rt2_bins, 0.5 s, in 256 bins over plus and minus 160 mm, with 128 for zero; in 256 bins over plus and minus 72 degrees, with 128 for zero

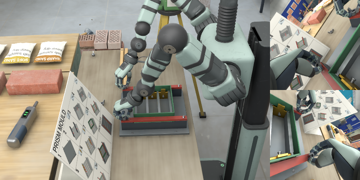R 454 -95 79, 0 -1 -100, 80 59 -1, 12, tips 11 26 104, 19 50 105, 5 51 106, -8 34 54. L 450 110 79, 0 -1 -100, -99 17 0, 10, tips 14 -27 104, 20 -51 105, 5 -50 105, -8 -34 53. Base. Camera 346 1166 1065, 4 -78 -63, -100 -1 -5

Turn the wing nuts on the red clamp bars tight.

0 127 129 127 128 129 41 255 128 128 128 128 127 127 128 129 128 128 128 126 129 131 128 130 128 42 255 128 126 127 128 129 128 128 128 128 128 128 125 128 128 128
